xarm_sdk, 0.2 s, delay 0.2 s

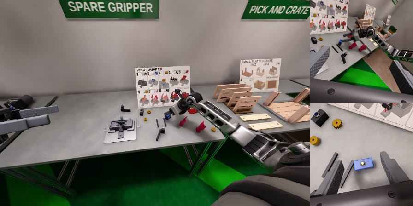R 528 -339 71, 60 21 -77, 33 -94 0, 66. L 408 128 341, 15 -97 -20, -90 -22 37, 110. Base. Camera 118 -37 525, 71 -34 -61, -43 -90 0
right.set_servo_cartesian([528.5, -338.5, 70.8, -180.0, -39.8, 19.1])
right.set_gripper_position(513)
left.set_servo_cartesian([408.2, 128.1, 341.1, 118.6, -64.8, -17.2])
left.set_gripper_position(850)
base.move(0.0, 0.0, 0.0)

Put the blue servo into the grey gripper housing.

right.set_servo_cartesian([533.1, -336.0, 43.2, -179.8, -39.7, 18.6])
left.set_servo_cartesian([408.4, 128.2, 341.0, 118.6, -64.8, -17.2])
